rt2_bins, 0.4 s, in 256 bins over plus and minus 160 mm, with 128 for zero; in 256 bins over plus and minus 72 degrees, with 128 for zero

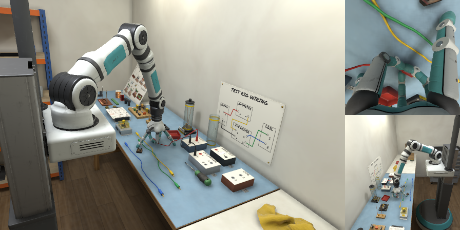R 512 301 4, 1 2 -100, 26 96 2, 6, tips 0 -4 131, 104 -34 137, 6 6 132, -14 16 131, -105 -34 136. Base. Camera -39 -802 665, 47 80 -36, 87 -48 7

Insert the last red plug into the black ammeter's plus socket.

0 128 128 144 128 128 128 255 128 128 128 126 129 129 128 128 128 128 128 128 134 130 132 128 128 128
